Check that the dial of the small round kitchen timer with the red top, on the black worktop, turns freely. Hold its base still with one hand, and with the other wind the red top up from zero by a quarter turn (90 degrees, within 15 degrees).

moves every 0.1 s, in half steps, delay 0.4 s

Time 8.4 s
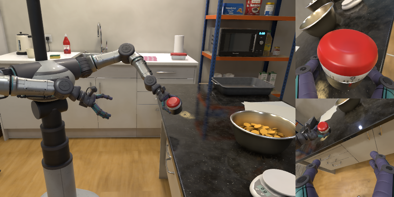C520 R468578440584549522493550414077t500456596i508544597m492544597e383549410 L528594477561549437423554466054t500534596i508468597m492468597e472542539

R543510519551530513500 L457498453513542479500
R533508514545524511500 L464500464511536483500
R523508509538520508500 L474500472509530485500
R516506505528514506500 L481498481505524488500
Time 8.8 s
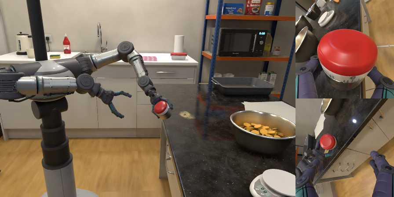C520 R482580447582555517461576448077t500456596i508544597m492544597e396553418 L515594462543551426427568505054t500534596i508468597m492468597e473541534

R510504503518508505500 L487498487502516492500
R504502502510504503500
R500500500 L498500500500502500500
hold
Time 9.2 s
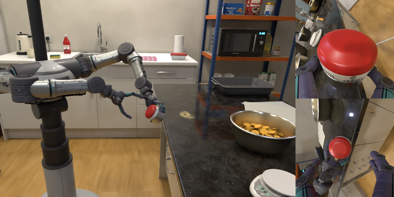C520 R488582449581555520450583476077t500456596i508544597m492544597e401557423 L509594456532552421438575525054t500534596i508468597m492468597e474543533

L500498500
R502500500t500503500i500499500m500499500
R512506505498500500500t500506500i500496500m500496500
R523514509496502502500
